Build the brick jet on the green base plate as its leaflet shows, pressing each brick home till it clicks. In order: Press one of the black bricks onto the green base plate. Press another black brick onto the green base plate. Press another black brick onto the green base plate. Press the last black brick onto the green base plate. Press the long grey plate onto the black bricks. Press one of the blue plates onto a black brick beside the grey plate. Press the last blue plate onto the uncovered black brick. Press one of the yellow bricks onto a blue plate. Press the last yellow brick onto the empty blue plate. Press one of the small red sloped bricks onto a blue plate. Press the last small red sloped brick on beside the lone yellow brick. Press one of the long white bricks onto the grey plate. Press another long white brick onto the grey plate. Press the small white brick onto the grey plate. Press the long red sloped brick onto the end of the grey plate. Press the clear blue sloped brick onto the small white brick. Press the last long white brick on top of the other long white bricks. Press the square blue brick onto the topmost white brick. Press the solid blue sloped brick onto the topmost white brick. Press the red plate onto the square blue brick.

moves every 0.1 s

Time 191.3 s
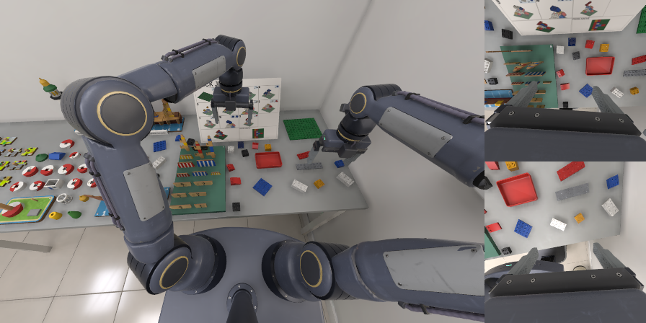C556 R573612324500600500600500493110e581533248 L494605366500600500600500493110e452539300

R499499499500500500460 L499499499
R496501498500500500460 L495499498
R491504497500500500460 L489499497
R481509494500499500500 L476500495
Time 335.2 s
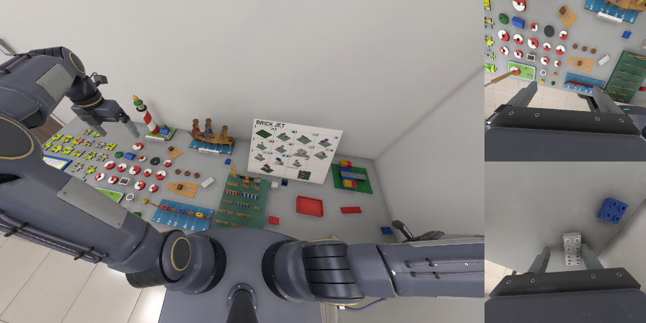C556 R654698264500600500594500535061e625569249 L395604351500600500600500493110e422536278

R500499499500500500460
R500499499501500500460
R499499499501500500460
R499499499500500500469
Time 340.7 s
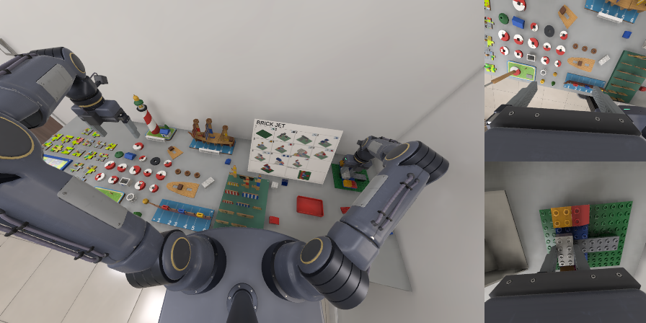C556 R644690360501600501598500480030e611585305 L395605351500600500600500493110e423536278

hold
hold
R499507498
R499501499499500501510
R499499499499500501509
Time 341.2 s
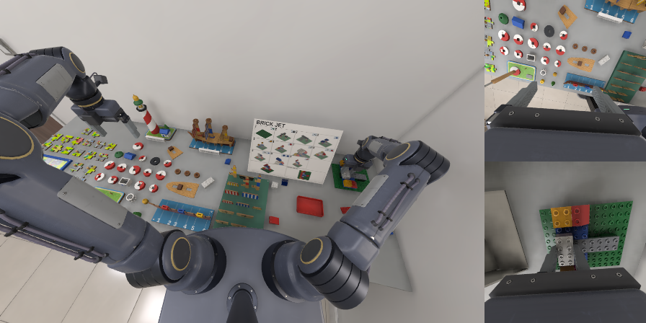C556 R643690359500600501598500480030e611585304 L395604351500600500600500493110e422536278

hold
hold
R500498499
R500493499
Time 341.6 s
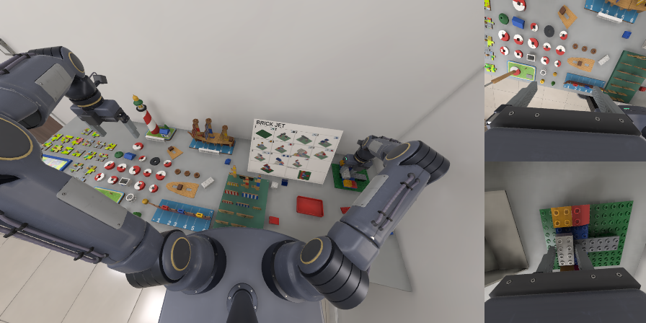C556 R643690359500600500598500480039e610585304 L395604350500600500600500493110e422536277

R499486498
R495478491500502500500
R491475480500504500538
R486482466500507500500
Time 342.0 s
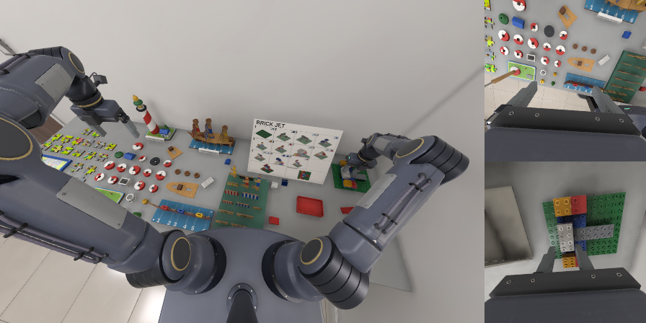C556 R641681353500600500597500476040e609577301 L395604350500600500600500493110e422536277

R481492455500510500500
R478499448500511500500
R477500447500511500500
R478501447500512500500
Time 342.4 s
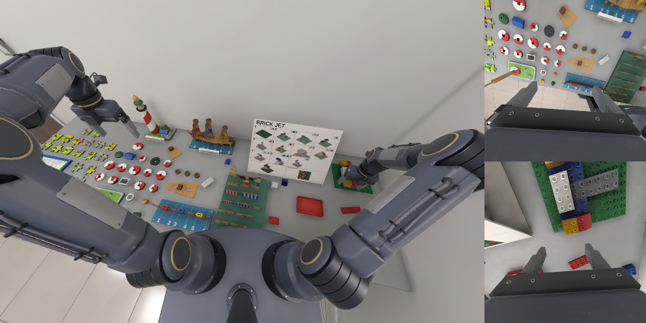C556 R632681333500600501592500461077e606562291 L395604350500600500600500493110e422536277

R477502447500512501500
R477503447500511501500
R477503447499511501500
R477502447499511500500
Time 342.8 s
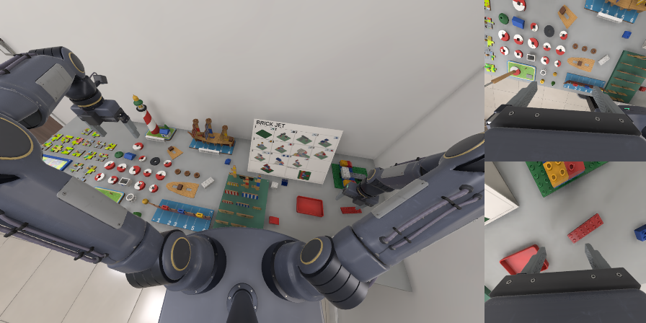C556 R622682311500600501584500446077e603554283 L395604350500600500600500493110e422536277

R478502448500511500500
R478502447500512500500
R478503446500512501500
R478503446500511501500
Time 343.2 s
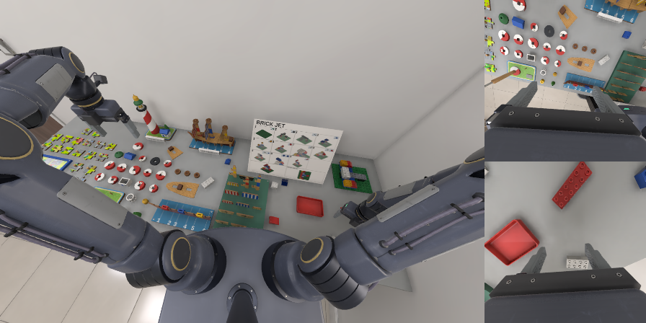C556 R613683290500600501574501433077e602549276 L395604351500600500600500493110e422536278

R479504450500511500500
R482508459500509500500
R486513468499507500500
R493516482
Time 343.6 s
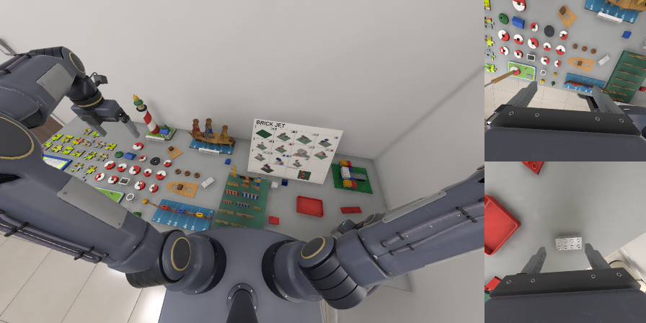C556 R605687274500600501565500424077e605550273 L395604351500600500600500493110e422536278

R497515492
R500509498500500500500
hold
hold
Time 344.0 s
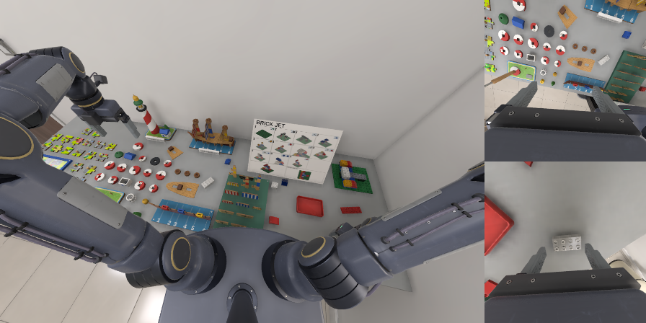C556 R605691273500600500565500424077e608554275 L395604351500600500600500493110e422536278

hold
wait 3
R501500499
hold
hold
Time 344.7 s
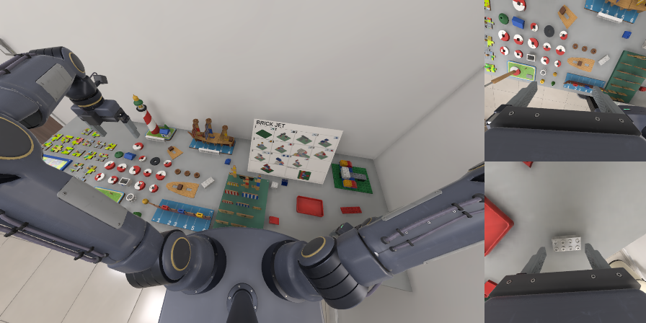C556 R606691273500600500565500424077e608554275 L395604351500600500600500493110e422536278

hold
R501504499
R502508498
R502512498
R500515498
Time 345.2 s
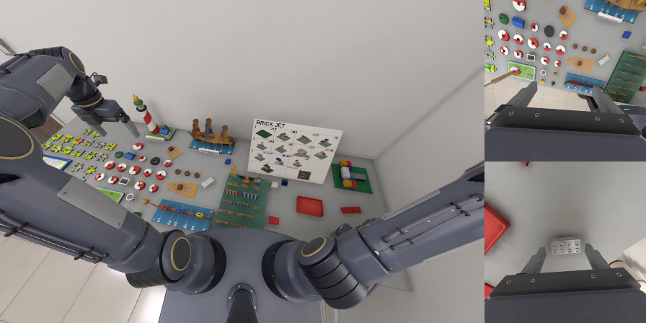C556 R606694273500600500565500424077e611557276 L395604351500600500600500493110e422536278

R500513498
R500508499500501500460
R501504500500500500460
R500502500500500500460
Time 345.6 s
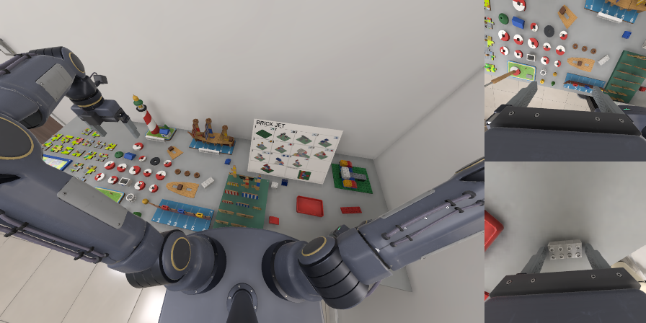C556 R606698273500600500565500424077e614562279 L395604351500600500600500493110e422536278

R500500499
R500499499500500500460
R500499499500500500490
R500500499501500500490
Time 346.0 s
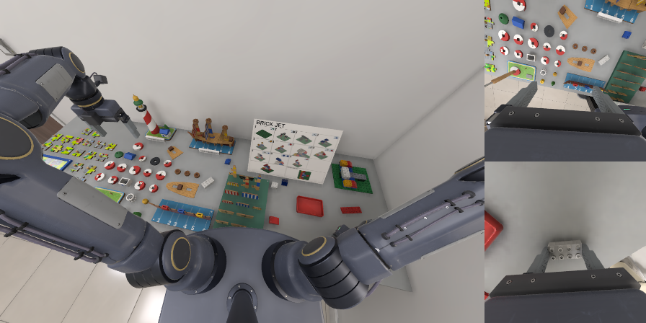C556 R606698273500600500565500424062e614562279 L395604351500600500600500493110e422536278

R500500499501500500490
hold
hold
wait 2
R500493500
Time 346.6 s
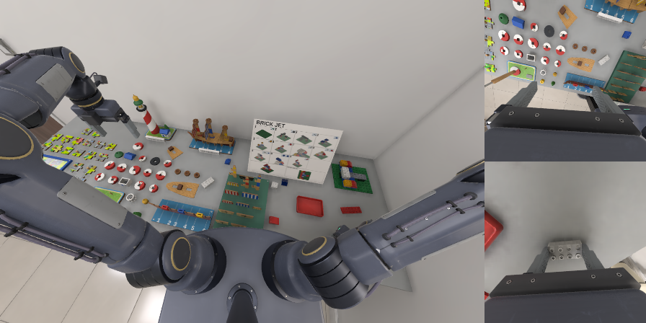C556 R607698273500600501565501424062e614562278 L395604351500600500600500493110e422536278

R501487502500501500500
R506485512500504500500
R512488523500508500500
R520489536500511500500
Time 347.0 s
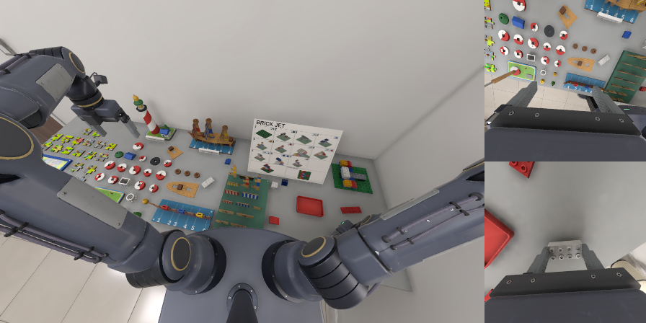C556 R609693278500600501560501420062e610556277 L395604351500600500600500493110e422536278

R524489544500513500500
R526488548500515500500
R527488549500516500500
R527488549501515500500e493502514
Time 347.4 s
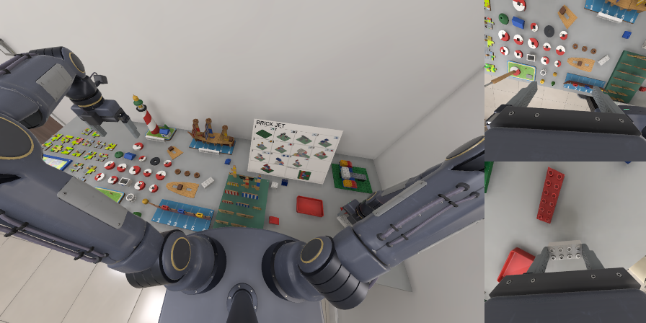C556 R620689297500600500543500410062e604555284 L395604351500600500600500493110e422536278

R526488548501515500500e495505515
R526488548501515500500e496508518
R526488548500515500500e496511520
R527490549500515500500
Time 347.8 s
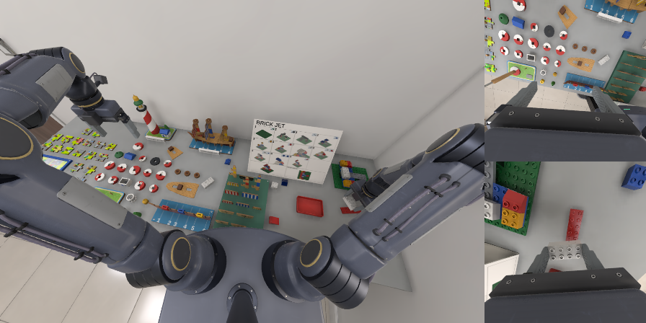C556 R631684318500600501522501402062e602558291 L395604351500600500600500493110e422536277

R527492549501516500500
R526494548501515500500
R527496549501515499500
R527497549500515499500
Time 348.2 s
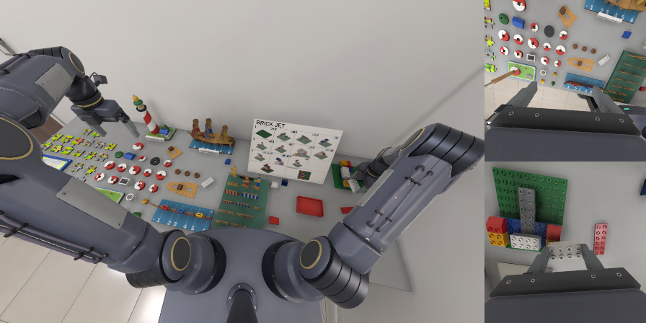C556 R643681338500600501499501400062e602567300 L395604350500600500600500493110e422536277

R526499548500515500500
R521503539501512500500
R516508530501509499500
R510511516501505499500
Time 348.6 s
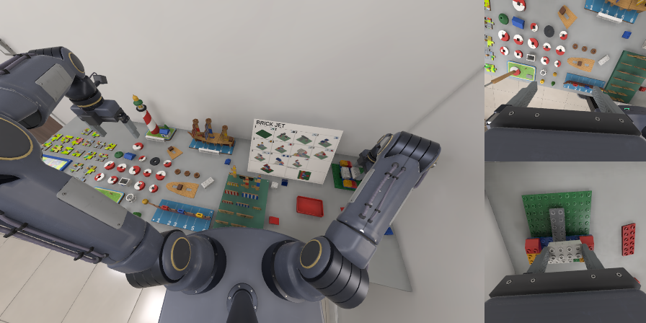C556 R652683355500600500482500402062e604582309 L395604350500600500600500493110e422536277

R504512506
R501508500
hold
hold
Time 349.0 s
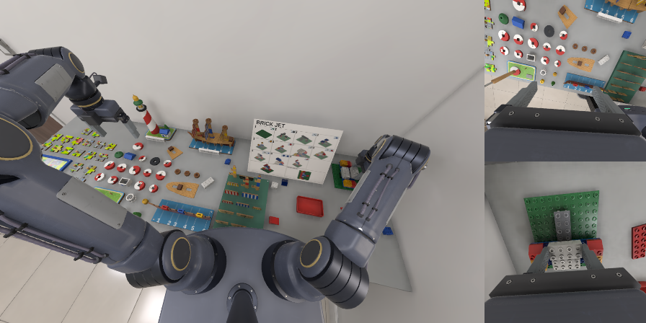C556 R653687356500600501480501402062e605586310 L395604350500600500600500493110e422536277

hold
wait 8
R497501500
R496503501500501500500
R495504501
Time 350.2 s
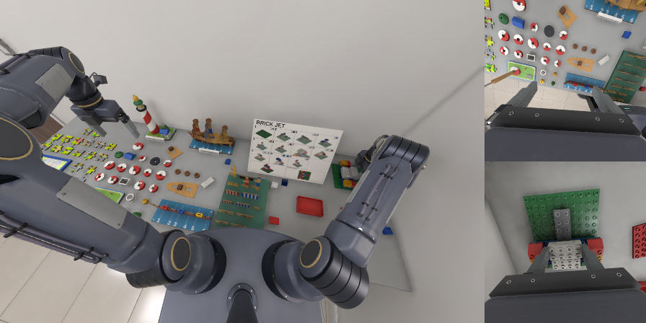C556 R652687357500600501480501402062e605586311 L395604350500600500600500493110e422536277

R497504501
R498504500
R499503499
R500503499
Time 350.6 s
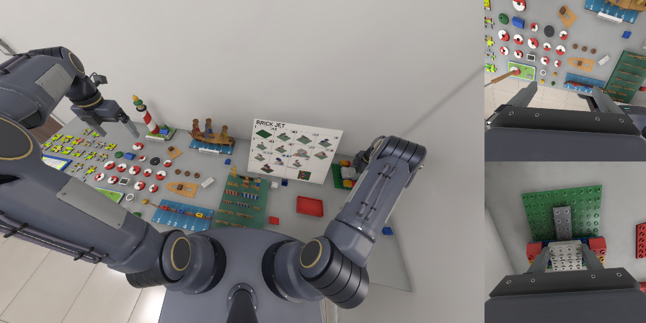C556 R651689357500600501479501402062e604587311 L395604350500600500600500493110e422536277

R500504499
R499507499
R498511498
R498514497
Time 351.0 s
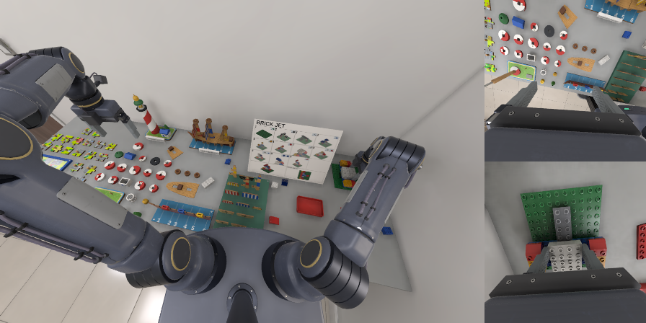C556 R652690357501600501479501402062e605588312 L395604351500600500600500493110e422536278

R498517497499500501500
hold
hold
hold
R499507498
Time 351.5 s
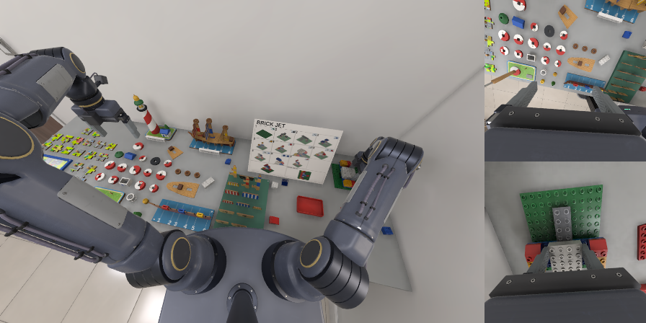C556 R652690358501600501479501402062e605589312 L396605351500600500600500493110e423536278

R499501499500500501510
R500499499500500501509
hold
hold
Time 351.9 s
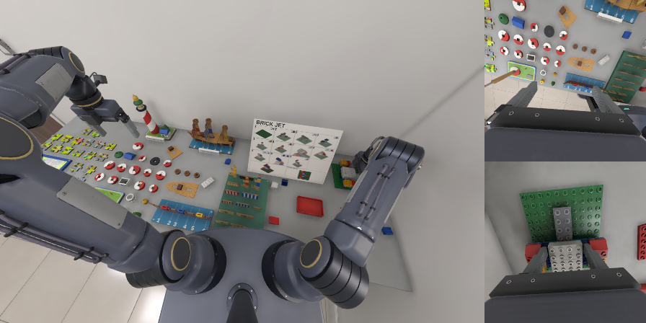C556 R652690357500600501479501402072e604588311 L395604350500600500600500493110e422536277

R499497498500500500500
R499492499
R497485498
R487478494
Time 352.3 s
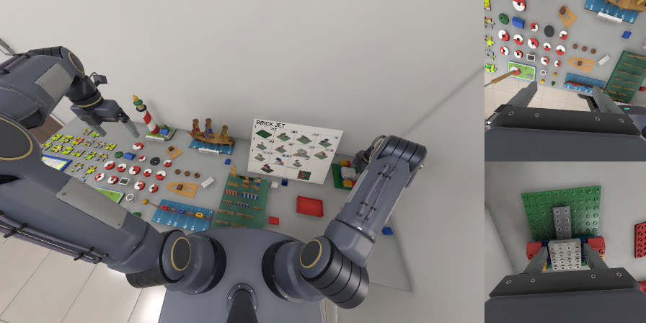C556 R651688357500600500479500402071e604586311 L395604350500600500600500493110e422536277

R475474489500501500474
R462473484500502500500
R454476480500502500500
R450478479500502500500
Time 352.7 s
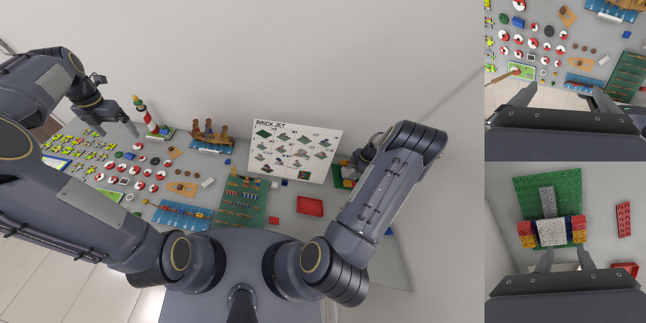C556 R637677351500600501478501403045e596568307 L395604350500600500600500493110e422536277

R449479480
R449485483499502500500
R448492485499502501500
R447501488500502501500
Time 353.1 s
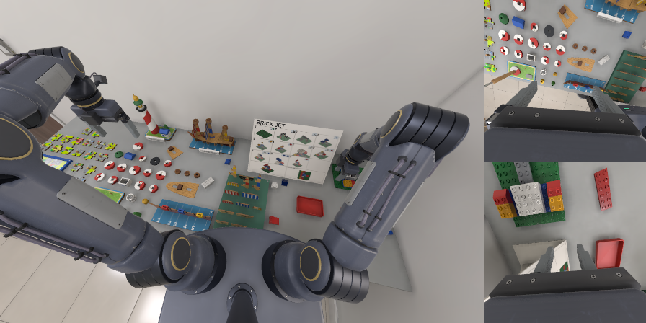C556 R615671345500600501475501403045e584554302 L395604350500600500600500493110e422536277

R446508490500502500500
R444512492500502500500
R443513495500502500500
R445513497500502501500
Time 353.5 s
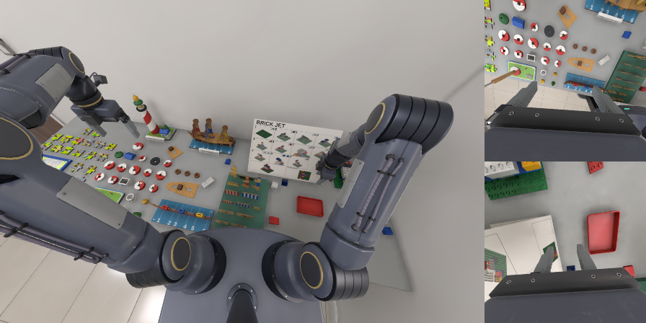C556 R592675342500600501472501404045e573551304 L395604350500600500600500493110e422536277

R443514499500502501500
R443514501500502500500
R444513503500502500500
R443513505500502501500
